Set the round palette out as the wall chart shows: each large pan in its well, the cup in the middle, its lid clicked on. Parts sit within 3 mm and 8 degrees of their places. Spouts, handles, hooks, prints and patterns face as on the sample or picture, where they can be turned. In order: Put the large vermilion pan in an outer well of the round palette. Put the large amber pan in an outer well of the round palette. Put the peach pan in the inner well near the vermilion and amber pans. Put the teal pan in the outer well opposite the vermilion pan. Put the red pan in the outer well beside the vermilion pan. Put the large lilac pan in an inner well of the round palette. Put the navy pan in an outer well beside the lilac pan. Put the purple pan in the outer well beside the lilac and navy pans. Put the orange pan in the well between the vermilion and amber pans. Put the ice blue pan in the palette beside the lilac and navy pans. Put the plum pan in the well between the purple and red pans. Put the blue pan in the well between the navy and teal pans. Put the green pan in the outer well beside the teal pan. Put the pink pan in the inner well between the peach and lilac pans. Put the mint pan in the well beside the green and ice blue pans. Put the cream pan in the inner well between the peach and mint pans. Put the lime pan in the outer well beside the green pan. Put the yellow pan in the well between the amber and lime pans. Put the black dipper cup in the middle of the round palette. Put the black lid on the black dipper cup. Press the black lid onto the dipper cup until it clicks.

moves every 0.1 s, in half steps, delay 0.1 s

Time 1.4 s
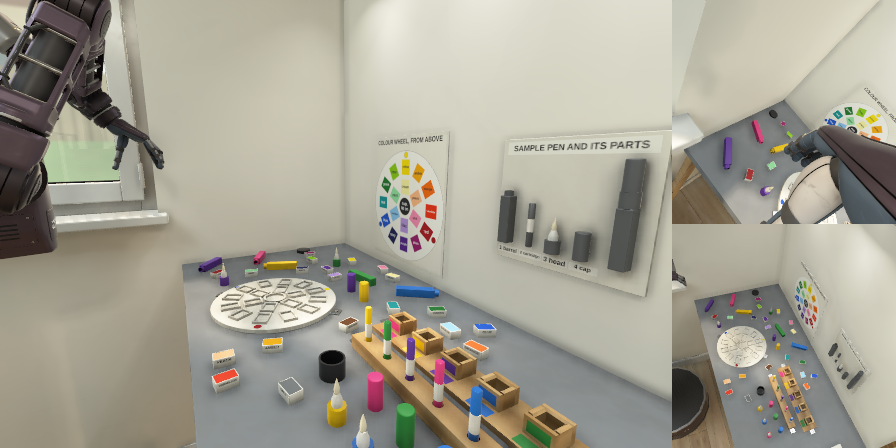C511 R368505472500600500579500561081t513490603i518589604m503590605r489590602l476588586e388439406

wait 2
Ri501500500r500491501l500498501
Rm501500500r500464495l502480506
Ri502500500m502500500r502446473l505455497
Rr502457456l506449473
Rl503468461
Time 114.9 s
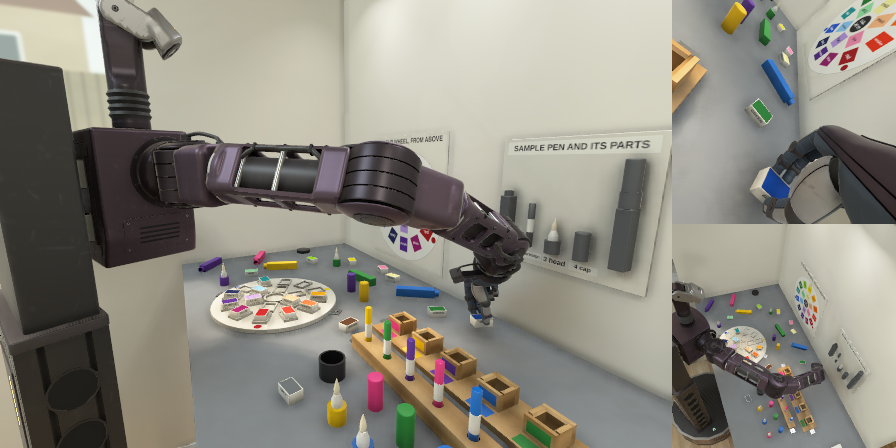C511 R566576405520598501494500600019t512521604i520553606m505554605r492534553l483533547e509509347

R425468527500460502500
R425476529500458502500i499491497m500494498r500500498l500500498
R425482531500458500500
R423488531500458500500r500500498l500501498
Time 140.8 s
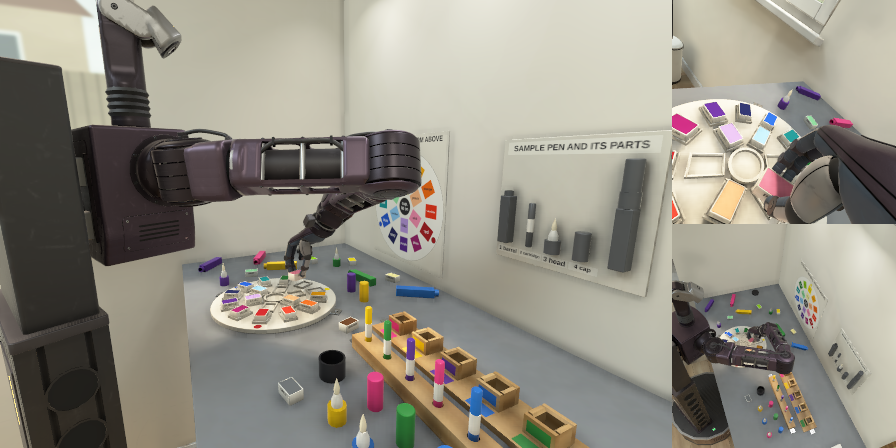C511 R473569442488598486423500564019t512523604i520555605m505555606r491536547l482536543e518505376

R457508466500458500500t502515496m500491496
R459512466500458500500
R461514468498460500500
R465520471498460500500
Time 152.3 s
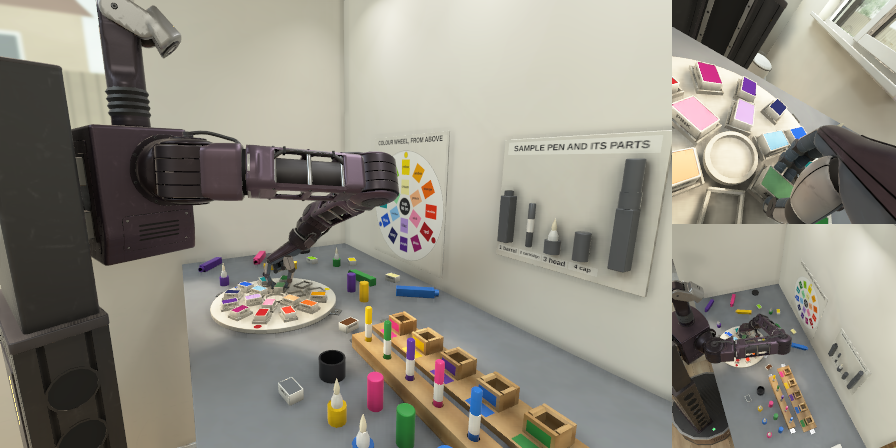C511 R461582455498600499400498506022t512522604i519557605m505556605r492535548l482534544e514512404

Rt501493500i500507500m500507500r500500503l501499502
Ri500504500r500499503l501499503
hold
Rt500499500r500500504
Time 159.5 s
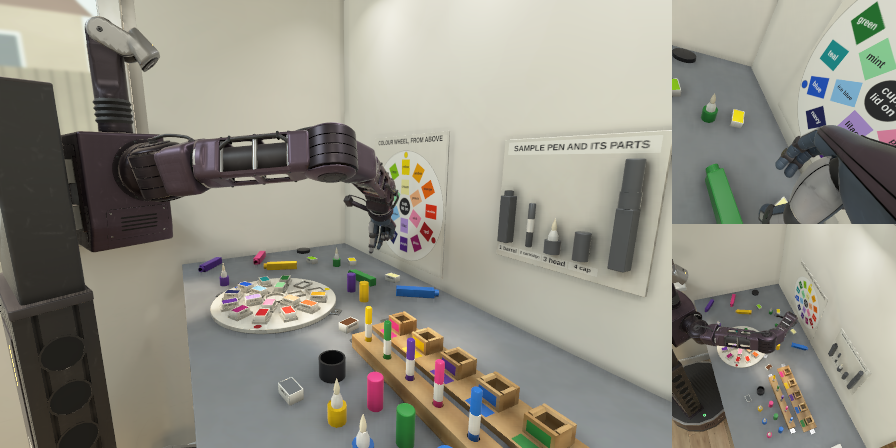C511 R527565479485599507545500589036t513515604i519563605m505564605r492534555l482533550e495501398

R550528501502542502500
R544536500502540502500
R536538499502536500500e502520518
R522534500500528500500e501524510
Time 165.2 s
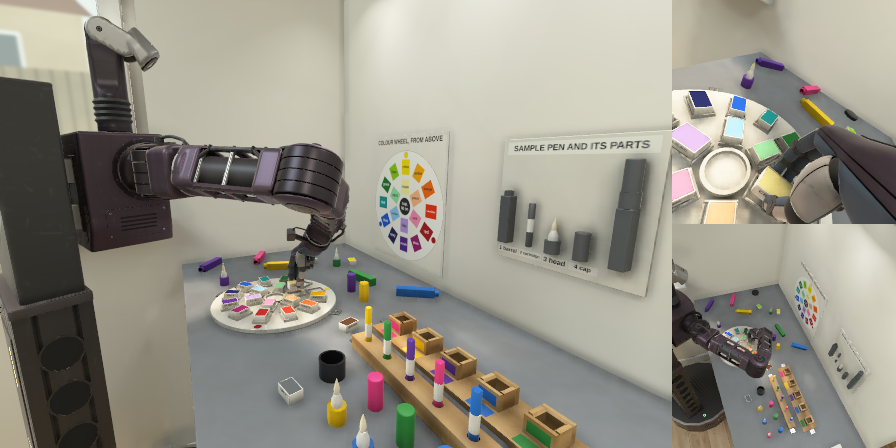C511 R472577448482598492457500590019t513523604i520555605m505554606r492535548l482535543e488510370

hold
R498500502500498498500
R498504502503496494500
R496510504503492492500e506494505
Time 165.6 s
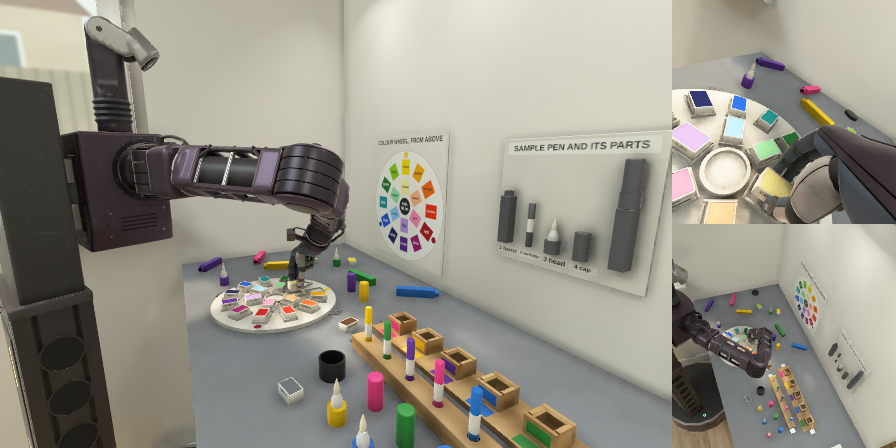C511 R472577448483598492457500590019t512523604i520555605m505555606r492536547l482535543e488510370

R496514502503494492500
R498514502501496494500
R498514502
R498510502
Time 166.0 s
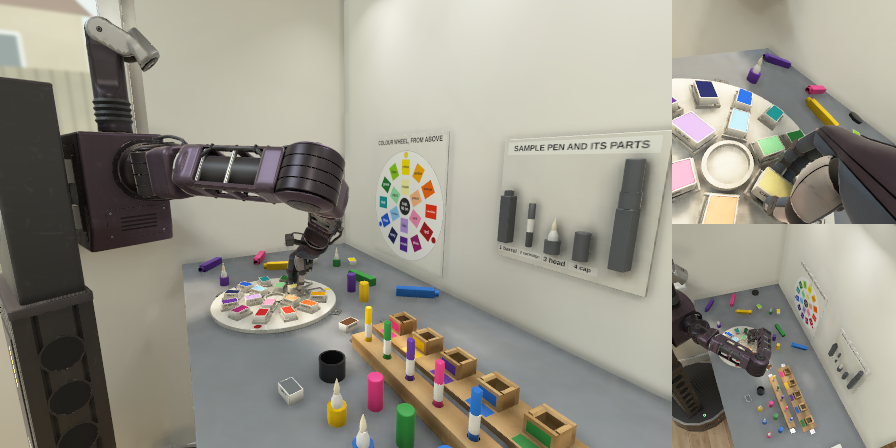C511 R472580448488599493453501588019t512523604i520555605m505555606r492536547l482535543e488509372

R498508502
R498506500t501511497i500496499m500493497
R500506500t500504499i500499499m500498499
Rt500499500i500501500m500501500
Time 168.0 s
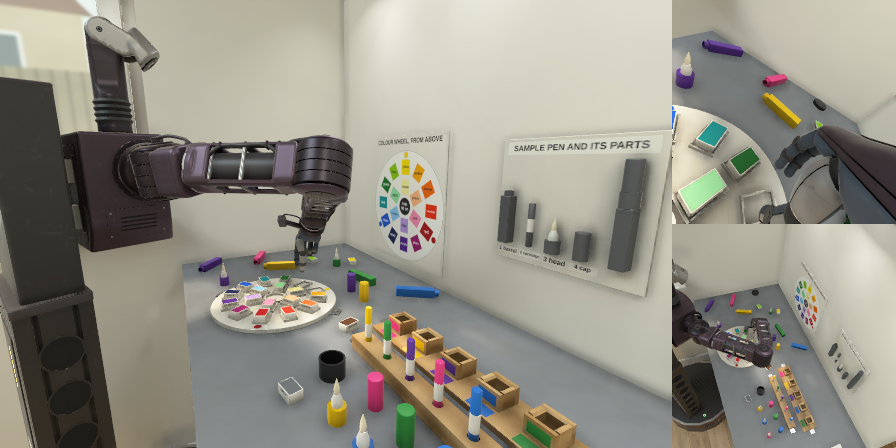C511 R473572466489599497482501598037t512515604i520563605m505564605r492534555l482533550e493506382

R503498577502544496500e513498572
R503498577501544494500
R503500577501544494500
R503498577500544496500
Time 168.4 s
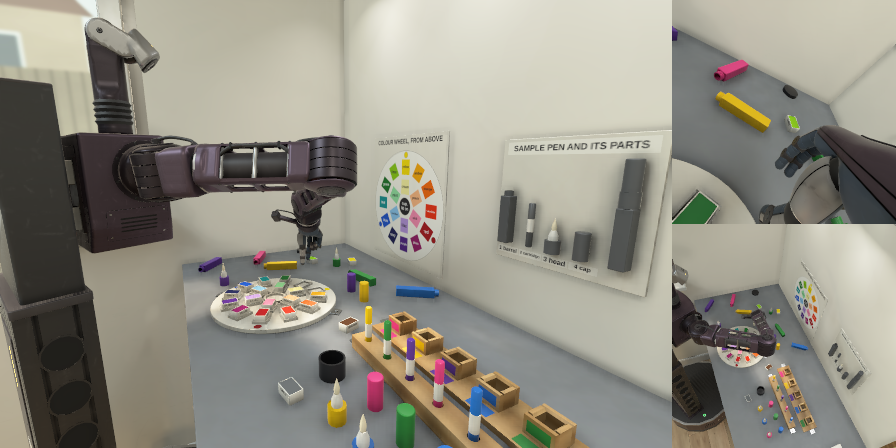C511 R474572481492600500510501599037t512515604i520563605m505564605r492534555l482533550e495505396

R501498578500544496500
R501498576500544496500
R501500576501542494500
R503500575500542496500
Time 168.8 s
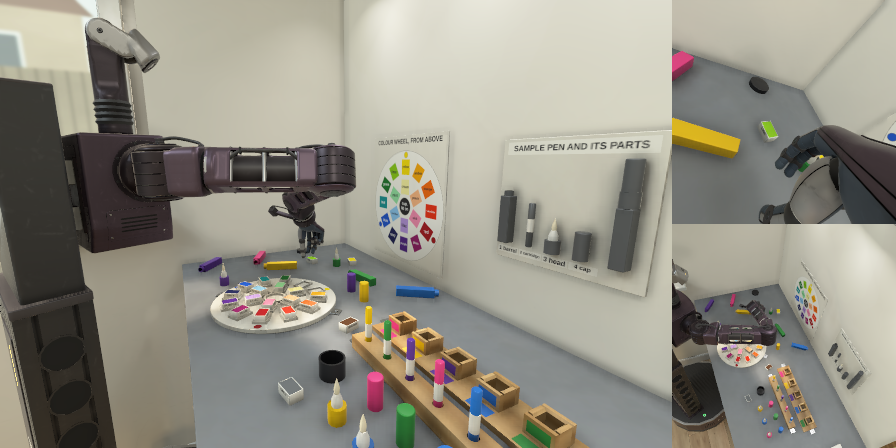C511 R475572498495600502542501591037t512515604i520563605m505564605r492534555l482533550e495509417

R501498576498542496500e477506594
R501500574498544496500e471502594
R501502574499542494500
R501508572498540496500
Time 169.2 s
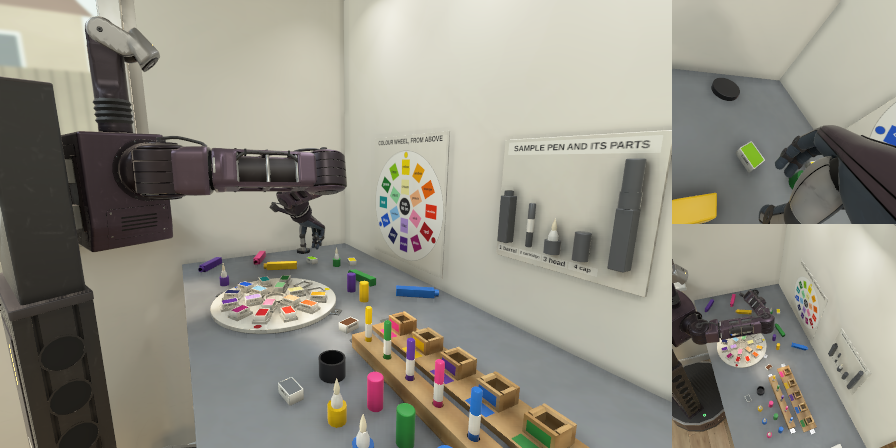C511 R476572513498600501566500575037t512515604i520563605m505564605r492534555l482533550e490510435

R500514566498538496500e456506584
R500518546498530498500e462498567
R500516526498520498500e474496542
R499510510500510498500e488500517
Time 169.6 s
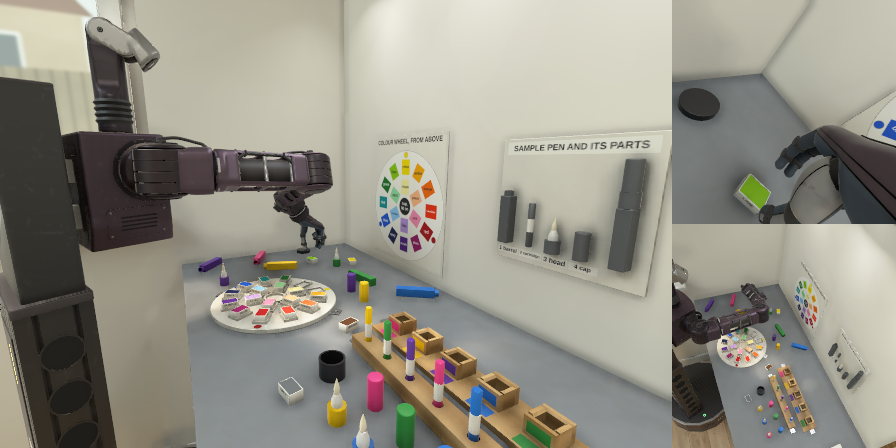C511 R477575523499600500581501559037t512515604i520563605m505564605r492534555l482533550e483511448

hold
hold
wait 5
R496500498
hold
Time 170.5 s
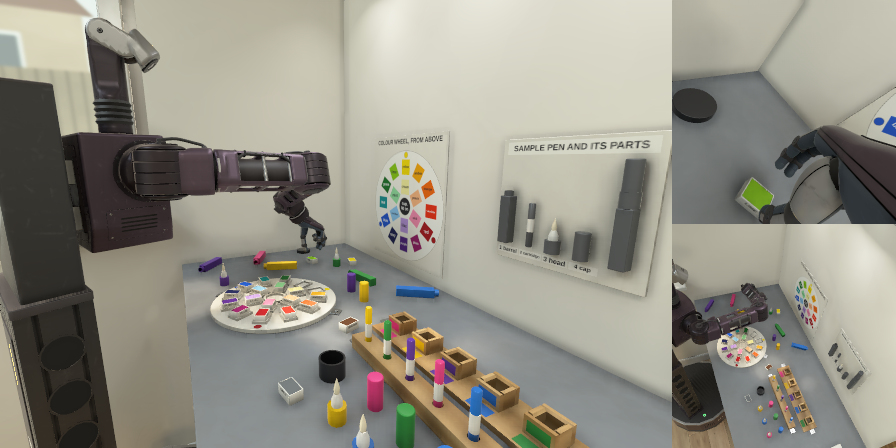C511 R477576523500600500581500558037t512515604i520563605m505564605r492534555l482533550e482511449

hold
R498498500
R498500500
R498508500
R496518500
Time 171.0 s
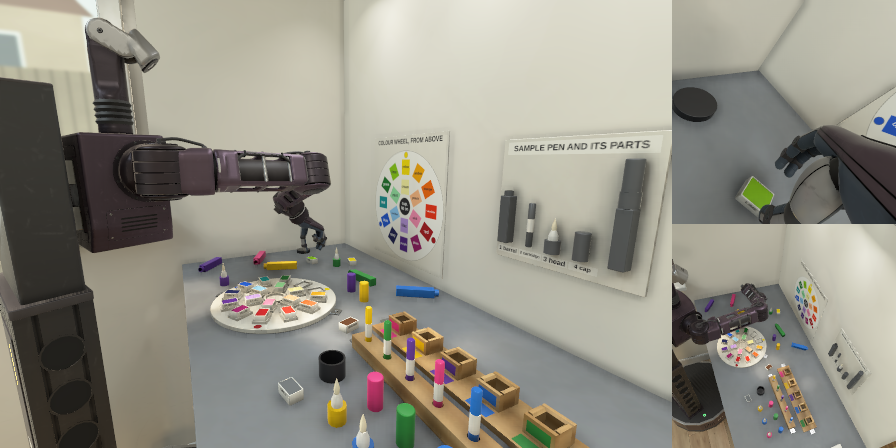C511 R477576523500600500581500558037t512515604i520563605m505564605r492534555l482533550e482511449

R496526502
R496530502
R496528500
R496524500t501505500i500496500m500495500
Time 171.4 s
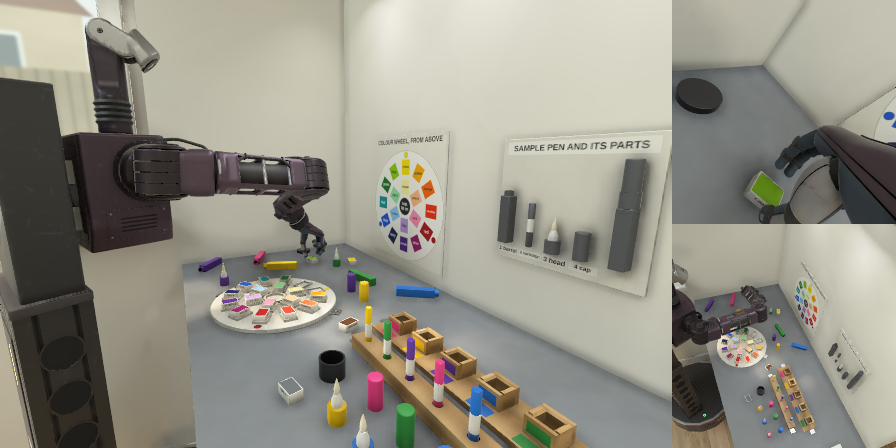C511 R477582523500600500581500558037t512515604i520563605m505564605r492534555l482533550e481515450

R498516500
R498508500t500505500i500496500m500495500
Rt500504500i500496500m500495500
Rt500504500m500495500
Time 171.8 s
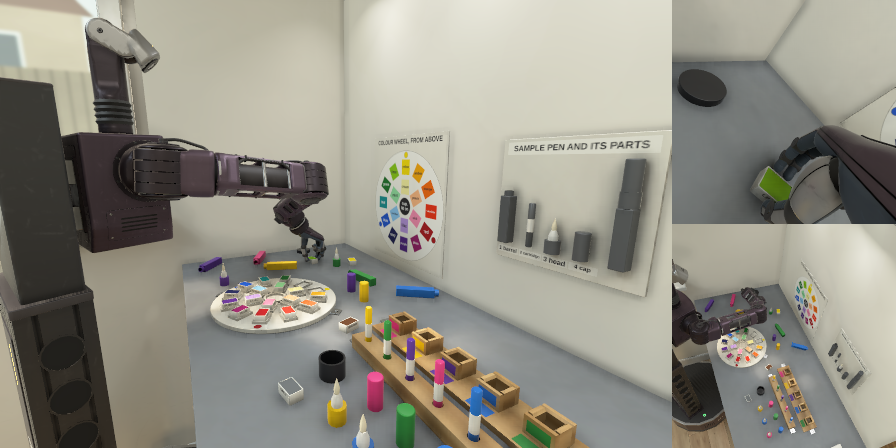C511 R477584523500600500581500558027t513520604i520559605m505559605r492534555l482533550e481516450

Rt500504500i500496500m500495500
Rt500505500i500497501m500495500
Rt500499500i500496501m500500499
R496490498t500505499i500499500m500498499
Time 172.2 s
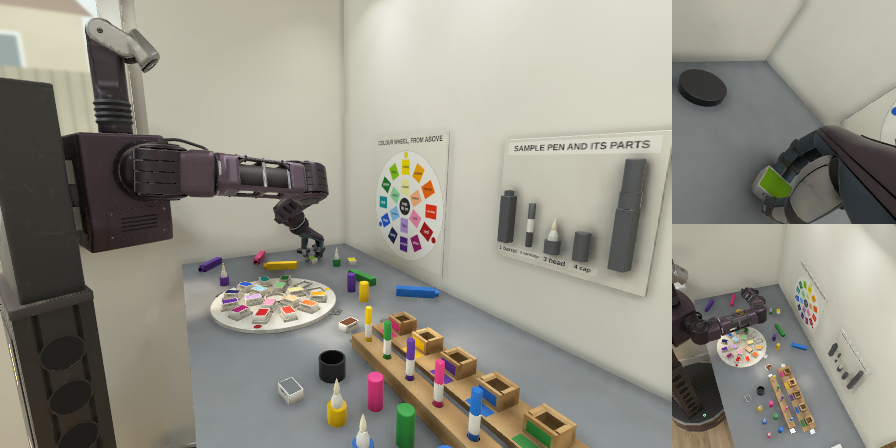C511 R477584523500600500581500558021t513522605i520556606m505555606r492534555l482533550e481516450

R496476496t501511497i499497498m500495498r500500498l500500498
R497460488498494500500t502517495i499496497m500493497l501500498e514470483
R499452470498482500500i499494498m500492497r500500497e528458462
R496454457500468500500t501515496i499493498m500491497l501500498e535462447
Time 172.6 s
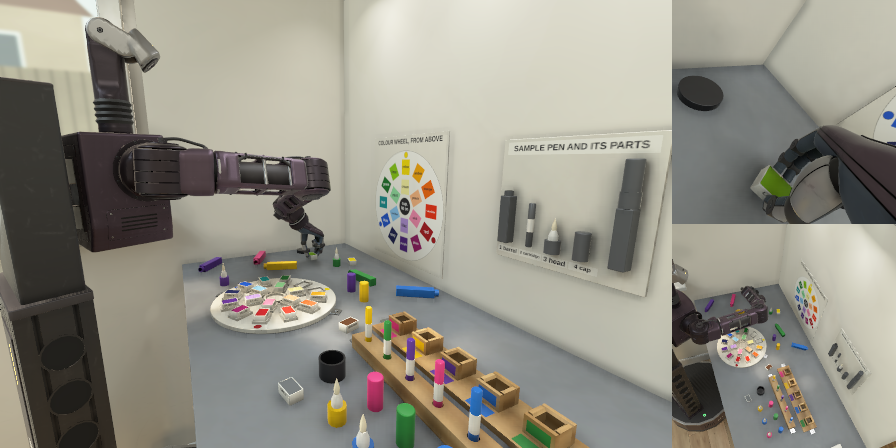C511 R476578521500600500578500562019t513523604i520556605m505555605r492534553l483533548e484512447

R496466453500462500500r500500498e536470439
R498474456500458500500r500500498l500500498e532476439
R498484456500456500500
R496484455500456500500m499492497r499500498l500500498
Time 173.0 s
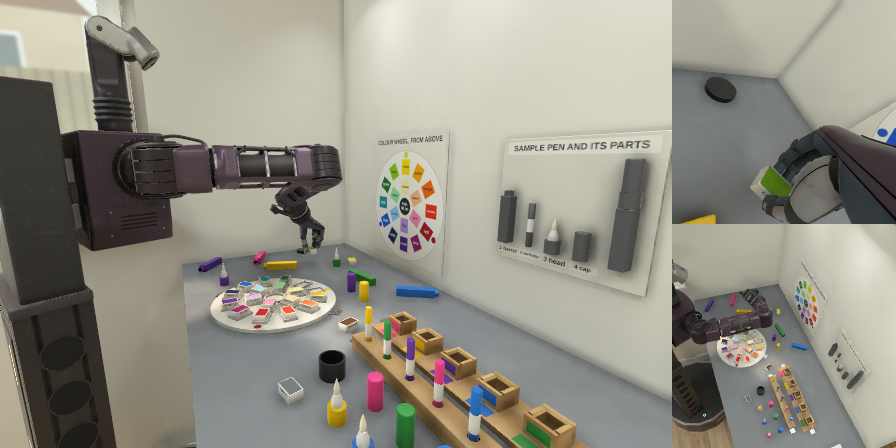C511 R476573513500600500562500579019t513523604i520555605m506555605r492534551l483533546e489507438

R496488453500458500500
R496488453500458500500r500500498l500501498
R496490453500458500500
R496492453498458500500e511482443
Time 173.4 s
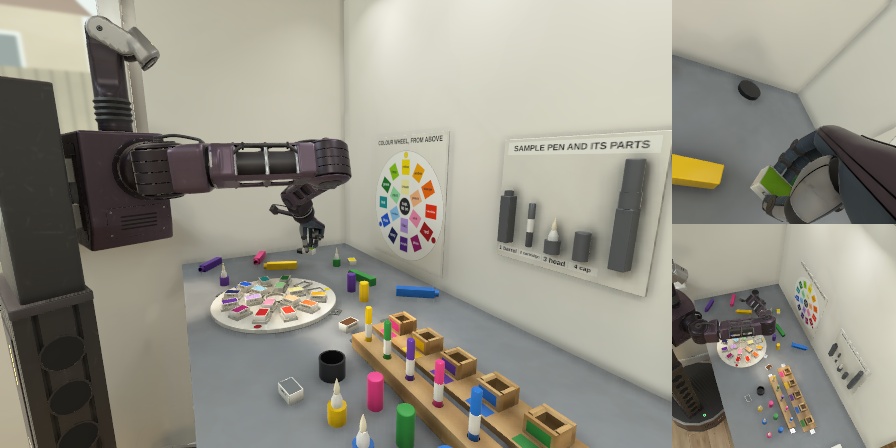C511 R476571502500600500533500595019t513523604i520555605m505555605r492534549l482534544e494504422

R496494453500458500500t500515495r500501499l500501499e509478443
R497496451500456500500
R497498451500456500500
R498498454498458500500
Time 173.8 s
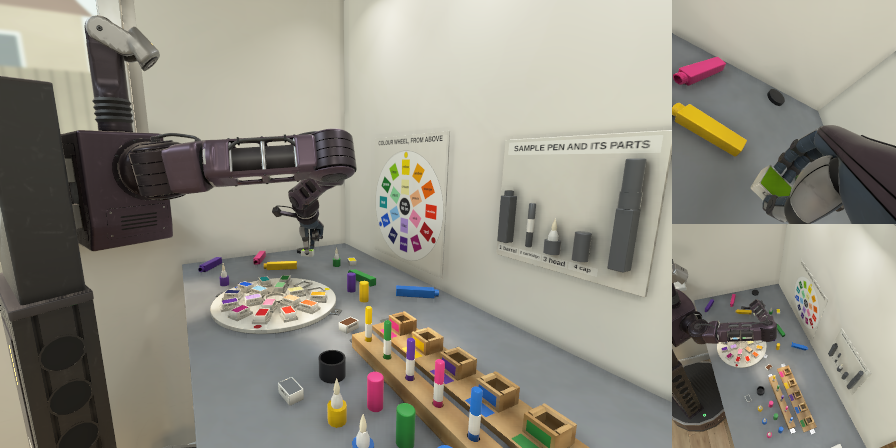C511 R476570493500600501504499600019t513523604i520555605m505555605r492535548l482535543e496500411

R498498454498458500500t500515496r499501499e500490456
R496498453498456500500e500500454
R497500451500456500500
R497500451500456500500
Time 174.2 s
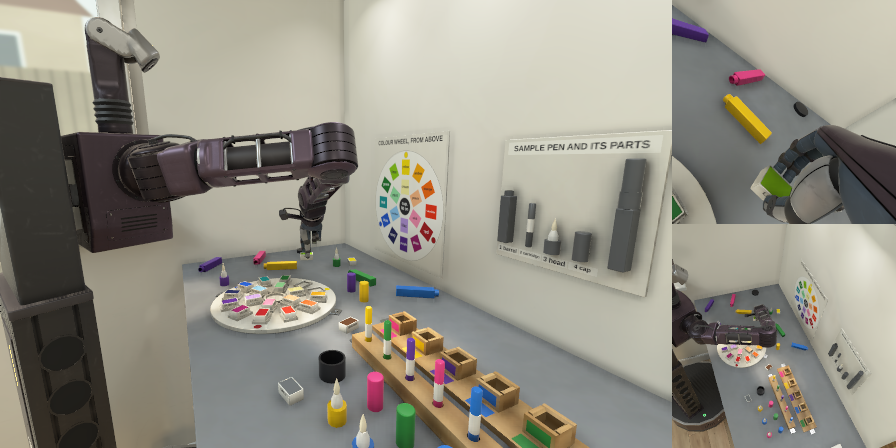C511 R476569484500600500475500597019t513523604i519555605m505555605r491536547l482535543e496500402

R497502451500456500500
R496504453498456500500
R496506453498456500500
R496510455500456500500
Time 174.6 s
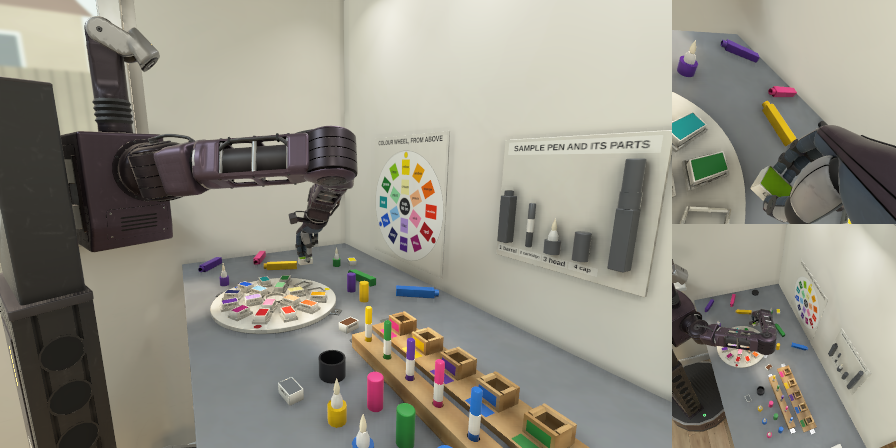C511 R475570475500600500451500587019t512523604i519555605m505555605r491536547l482535543e495502396

R496514455500456500500
R496518457500456500500
R497522464500458500500
R498522474500464500500
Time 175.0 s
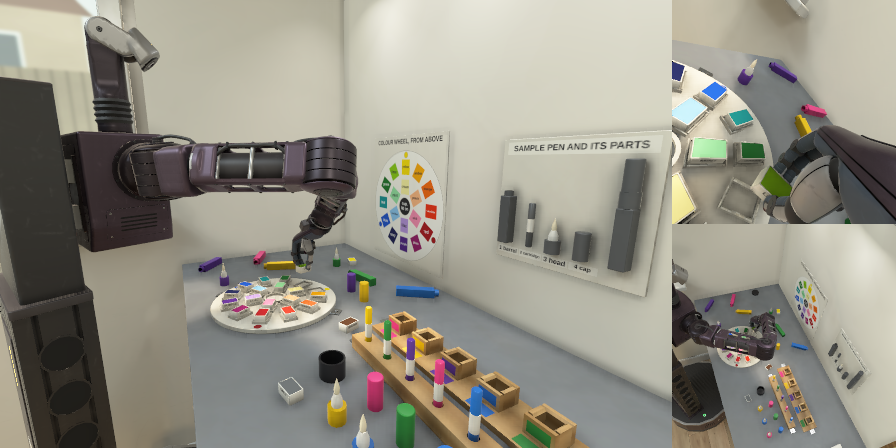C511 R475574466500600501426500567019t512523604i519555605m505555605r491536547l482535543e495507391

R498520484498474500500
R497514494498484500500
hold
hold
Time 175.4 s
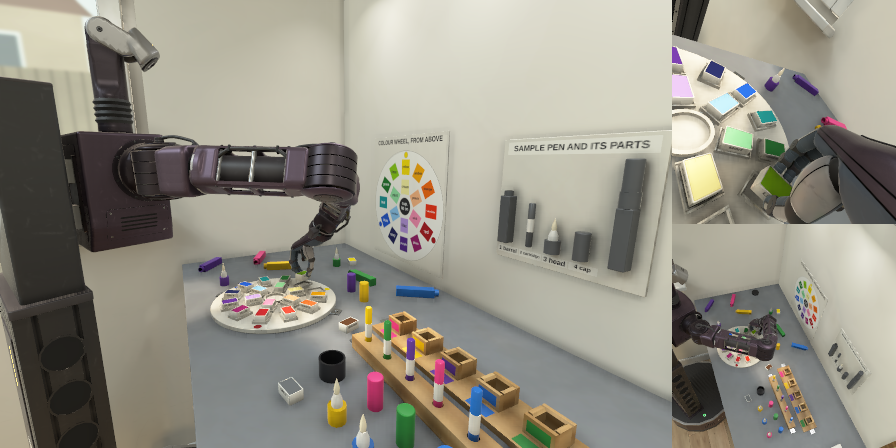C511 R475577464500600500418500557019t512523604i519555605m505555605r491536547l482535543e495509392

hold
R498506500504496498500
R498512500508494499500
R498516500506494499500
R498514500
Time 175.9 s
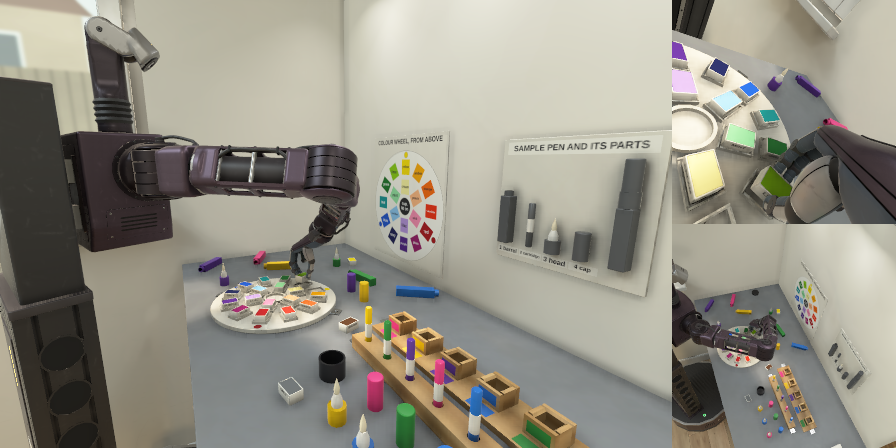C511 R475578464500600502416499555019t512523604i519555605m505555605r491536547l482535543e495509392

R496512502502498500500e501498506
R498508502502500500500e500498500
R498506502
R498506500t500511497i500495499m500494498
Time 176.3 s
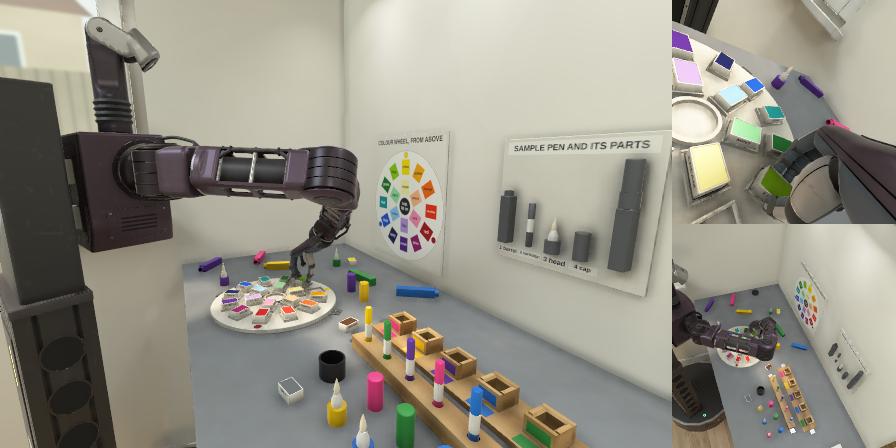C511 R475581464500600504416498554019t512523604i519555605m505555605r491536547l482535543e495510392

Rt500504499i500498499m500498499
R498502500t500499500i500501500m500501500
Rt500497500i500503500m500503500
Rt500495500i500505500m500505500
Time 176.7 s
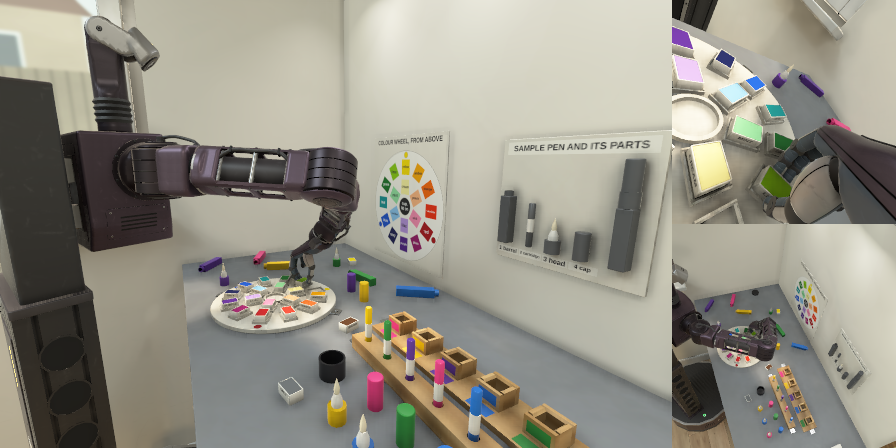C511 R475581464500600504416498554021t512522604i520556605m505556605r491536547l482535543e495510392

Rt500493500i500508500m500509500r500500501l500500501
Ri500505500m500506500r500498505l500499504
Rt500497500r500499504
R498492502l500499502
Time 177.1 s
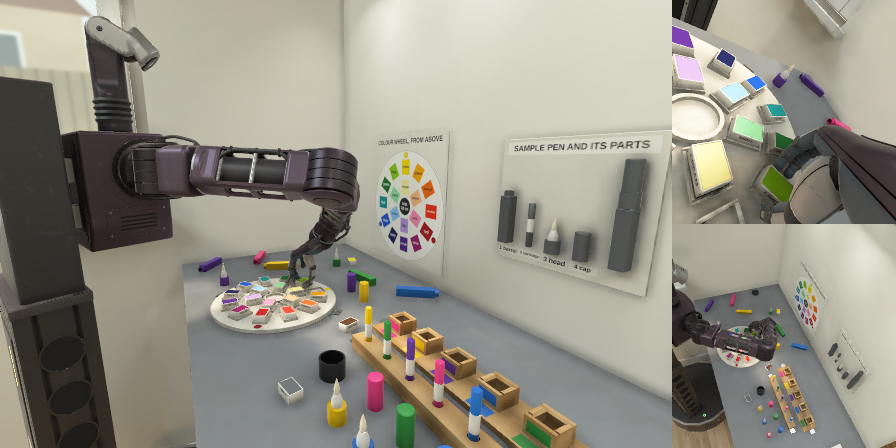C511 R475582464500600504416498554035t512516604i520563605m505563606r491535549l482534544e495510392

R500476502r500500502l500500501
R505462511500506500500l501500501
R514454525500516500500
R521458536498528500500r500500502l501500501
